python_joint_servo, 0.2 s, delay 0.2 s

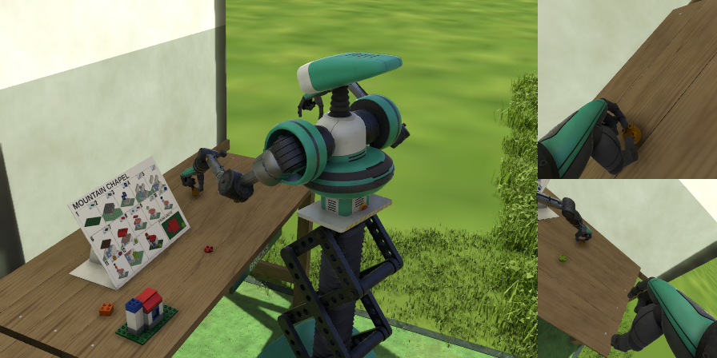R joints 23 60 13 117 75 -94 0, 441 -349 1092, 0 0 -100, 92 39 0, 49, tips 15 3 124, 15 91 125, 7 44 74, -10 40 66, -22 39 59. L joints 51 5 -37 53 10 -59 34, 671 96 802, 0 0 -100, -100 -6 0, 8, tips 18 -30 107, 18 -62 108, 7 -44 63, -10 -42 57, -22 -41 52. Torso joints 283. Base. Camera -912 1282 1798, 63 -65 -43, -71 -71 3
right.servo_j([0.405, 1.041, 0.228, 2.048, 1.304, -1.639, 0.000])
right.gripper.move(0.049)
right.move_thumb(0.015, 0.003, 0.124)
right.move_index(0.015, 0.091, 0.125)
right.move_middle(0.007, 0.044, 0.074)
right.move_ring(-0.010, 0.040, 0.066)
right.move_little(-0.022, 0.039, 0.059)
left.servo_j([0.896, 0.095, -0.650, 0.922, 0.178, -1.027, 0.587])
left.gripper.move(0.008)
left.move_thumb(0.018, -0.030, 0.107)
left.move_index(0.018, -0.062, 0.108)
left.move_middle(0.007, -0.044, 0.063)
left.move_ring(-0.010, -0.042, 0.057)
left.move_little(-0.022, -0.041, 0.052)
torso.move(0.283)
base.move(0.000, 0.000, 0.000)

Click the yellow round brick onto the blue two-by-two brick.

right.servo_j([0.408, 1.042, 0.228, 2.049, 1.306, -1.641, 0.001])
right.move_thumb(0.015, 0.004, 0.125)
right.move_little(-0.021, 0.038, 0.059)
left.servo_j([0.821, 0.276, -0.609, 1.381, 0.255, -1.328, 0.595])
left.gripper.move(0.000)
left.move_thumb(0.017, -0.034, 0.105)
left.move_index(0.019, -0.056, 0.105)
left.move_middle(0.007, -0.045, 0.063)
left.move_ring(-0.011, -0.042, 0.056)
left.move_little(-0.021, -0.041, 0.052)
